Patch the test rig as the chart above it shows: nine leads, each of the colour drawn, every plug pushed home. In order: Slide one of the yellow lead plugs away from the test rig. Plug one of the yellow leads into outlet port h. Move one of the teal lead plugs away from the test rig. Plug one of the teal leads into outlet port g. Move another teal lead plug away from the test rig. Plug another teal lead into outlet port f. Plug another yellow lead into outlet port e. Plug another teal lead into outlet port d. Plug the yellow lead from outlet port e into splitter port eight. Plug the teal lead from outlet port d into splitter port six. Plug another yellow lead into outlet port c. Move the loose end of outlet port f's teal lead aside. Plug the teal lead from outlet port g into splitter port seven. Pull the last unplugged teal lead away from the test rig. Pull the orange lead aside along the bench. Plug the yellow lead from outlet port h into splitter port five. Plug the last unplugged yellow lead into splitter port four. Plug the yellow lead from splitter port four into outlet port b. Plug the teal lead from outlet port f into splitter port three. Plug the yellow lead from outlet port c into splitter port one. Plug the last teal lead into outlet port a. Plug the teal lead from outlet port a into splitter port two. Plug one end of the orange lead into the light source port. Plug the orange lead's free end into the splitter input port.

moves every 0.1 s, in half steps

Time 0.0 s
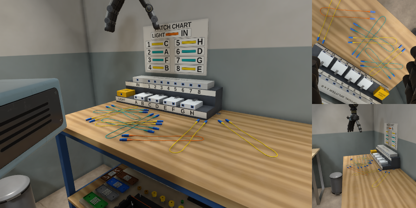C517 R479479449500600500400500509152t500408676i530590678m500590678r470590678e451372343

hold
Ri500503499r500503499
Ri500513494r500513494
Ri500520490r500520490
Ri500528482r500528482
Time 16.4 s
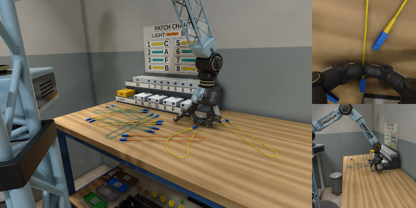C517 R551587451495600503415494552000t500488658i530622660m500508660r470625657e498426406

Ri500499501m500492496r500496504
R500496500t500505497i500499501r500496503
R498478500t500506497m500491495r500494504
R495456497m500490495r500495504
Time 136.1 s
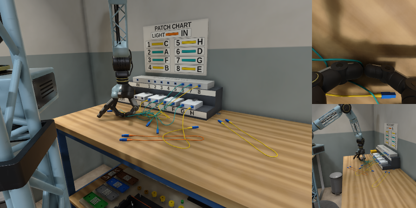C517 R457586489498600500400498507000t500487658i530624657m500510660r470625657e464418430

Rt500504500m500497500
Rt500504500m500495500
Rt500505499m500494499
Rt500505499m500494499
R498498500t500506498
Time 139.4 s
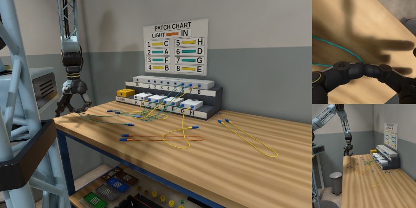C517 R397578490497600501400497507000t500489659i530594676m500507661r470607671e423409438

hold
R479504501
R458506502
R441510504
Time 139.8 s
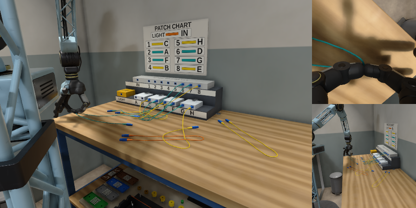C517 R393579490497600500400497507000t500489659i530594676m500507661r470607671e420410439

R437512505
R437520505
R441526504
R458528502
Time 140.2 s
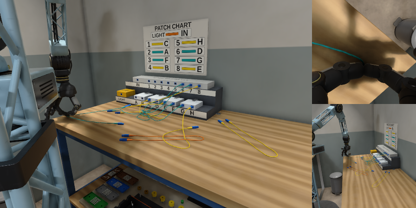C517 R380583491498600500400497507000t500489659i530594676m500507661r470607671e410413442

R475522502m500490494
R490514500t500503497i500508496m500495496r500505496
Rt500496499i500520489m500504498r500509493
Rt500491499i500520489m500511499r500517486
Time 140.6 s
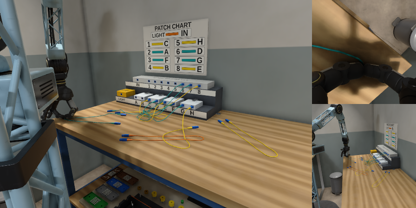C517 R377586491498600500400498507000t500489658i530602673m500507660r470607671e407416444

Rt500490500i500520487m500512500r500518486
Ri500514489
Rt500496500m500504500
Rm500501500
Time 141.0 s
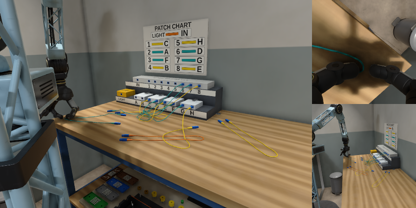C517 R377586491497600501400497507016t500480658i530622660m500519660r470623658e407416443

Ri500504496
Rr500501499
hold
Ri500503497
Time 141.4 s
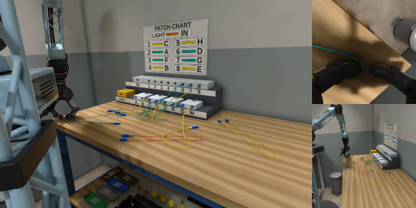C517 R377586491497600501400497507017t500479658i530622660m500519660r470624658e407416443

hold
hold
hold
Ri500503497
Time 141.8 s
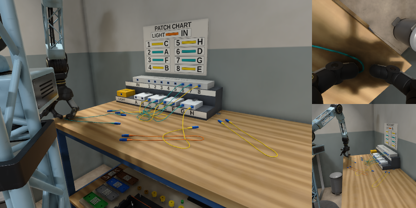C517 R377586491497600501400497507017t500479658i530621661m500519660r470624658e407416443

hold
hold
Ri500503497
R500492500
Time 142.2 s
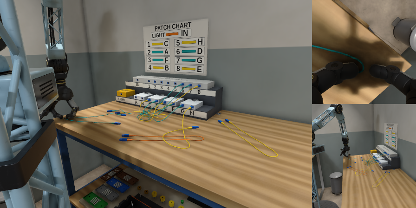C517 R377586491497600501400497507017t500479658i530619662m500519660r470624658e407416443

R502472500i500503497
R514454493500504500500i500503497
R538446481500512500500i500503497
R566452467500522500500i500503497
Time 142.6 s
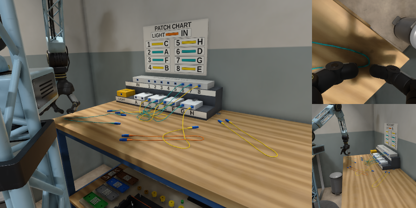C517 R381577489497600501401497513017t500479658i530617664m500519660r470624658e410409439

R592472453498530500500
R609490443498534500500i500505496
R614500440498536501500
R616498440500538500500i500505496
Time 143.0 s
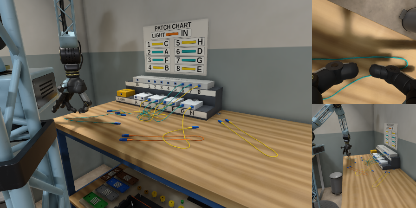C517 R403575477497600501407497537017t500479658i530620662m500519660r470624658e420401432

R614498438500538500500i500505496
R612498439498536500500i500504496
R614500440498536500500
R615500442498536500500i500504496
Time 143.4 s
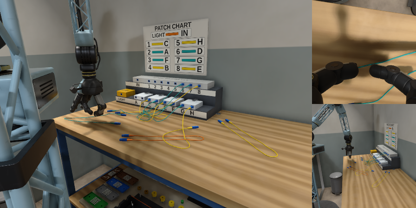C517 R427574465498600502420497560017t500479658i530621661m500519660r470624658e432397426

R614500440498536500500
R614500440500536500500
R614500438500538500500
R614498440500538498500
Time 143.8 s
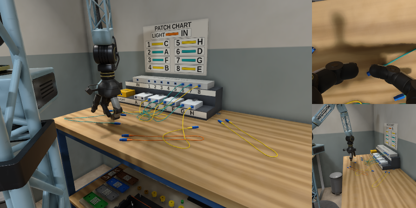C517 R450574452498600503439496579017t500479658i530621660m500519660r470624658e447395418

R614498440499536498500
R613500442498536500500
R616500440498536500500
R616500440500536500500
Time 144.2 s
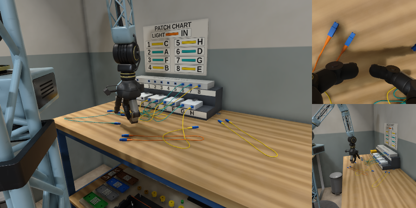C517 R474574440499600502461497592017t500479658i530621660m500519660r470624658e462395409

R613500442500538500500
R612500439500538500500i500505496
R614500440498536500500
R609498443499534498500i500503497
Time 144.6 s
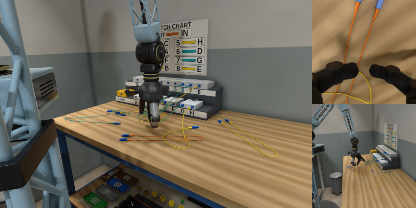C517 R497574428499600503487497599017t500479658i530625657m500519660r470624658e476395397

R602498447500532498500
R583500455500528500500
R562500468500520500500
R538500481500512498500
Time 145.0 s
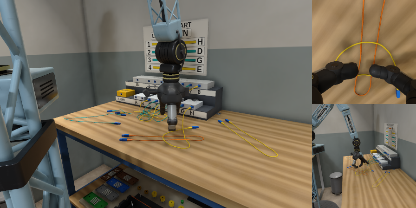C517 R513574419499600503504497600017t500479658i530625657m500519660r470624658e485397388

R516500492
hold
R500500500498500500500
hold
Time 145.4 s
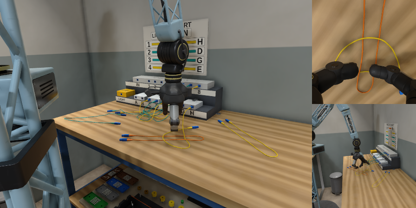C517 R515574418500600503505497600017t500479658i530625657m500519660r470624658e485397388

hold
R492518500
R487538501
R485552501
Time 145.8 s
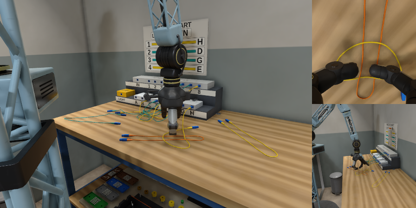C517 R513579419500600502506498600017t500479658i530625657m500519660r470624658e487400390

R489550501t500502500m500498500
R494540500t500505500m500495500
R496528501m500495500
R500514500t500504500m500495500
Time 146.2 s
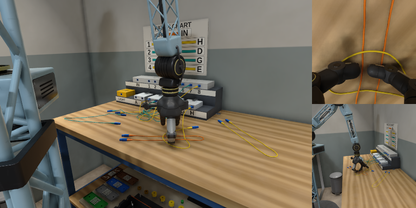C517 R512587419500600502506498600009t500483658i530625657m500515660r470624658e490406395

Rt500504500m500495500
R500500500m500495500
Rt500504500m500495500
Rt500504500m500495500
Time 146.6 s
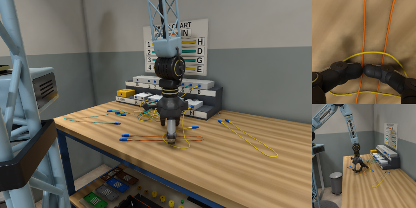C517 R512587419500600502505498600000t500486658i530625657m500509660r470624658e490407395

Rt500504500
Rt500504500
Rt500502499i500497502m500496498r500499500
Rt500503498i500493506m500493496r500497502
R500498500t500505496i500493506m500490494r500493505
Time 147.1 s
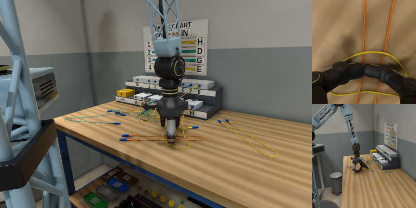C517 R512587419500600502505498600000t500488658i530621660m500507660r470618663e490407395

R502480500i500492506r500493505
R502458499i500492506r500495504
R502438499i500492506r500497502
R502430500i500492505
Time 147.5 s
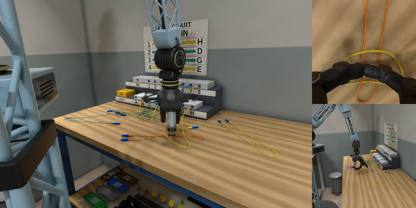C517 R512578419501600503505497600000t500488658i530612667m500507660r470609670e487401392

R504426501i500492505r500499500
R506426500i500492505r500497502
R509426498i500492505r500495503
R508426500500502502500i500492504r500494503
